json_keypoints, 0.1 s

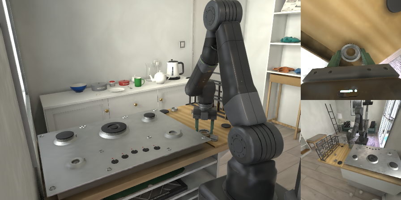R 448 -111 30, -1 0 -100, -63 -77 0, 59. Base. Camera -372 528 519, 88 -38 -30, -40 -91 -4
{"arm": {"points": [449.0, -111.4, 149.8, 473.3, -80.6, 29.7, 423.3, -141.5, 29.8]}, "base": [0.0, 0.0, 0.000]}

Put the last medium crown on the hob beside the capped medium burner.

{"arm": {"points": [449.1, -111.2, 156.6, 469.8, -84.9, 36.6, 427.0, -137.0, 36.7]}, "base": [-0.1, -0.1, 0.000]}
